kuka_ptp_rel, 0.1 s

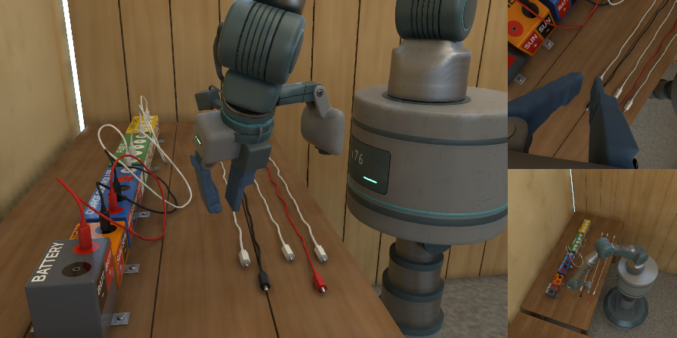R joints -32 45 101 -30 50 -44, 511 192 903, 4 -43 -90, -99 -16 4, 17. Torso joints 229. Base. Camera 670 762 1160, -31 -89 -34, -95 33 0

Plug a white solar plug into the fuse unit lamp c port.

PTP_REL {A1 2.45, A2 1.53, A3 -1.51, A4 7.12, A5 0.40, A6 -4.56}
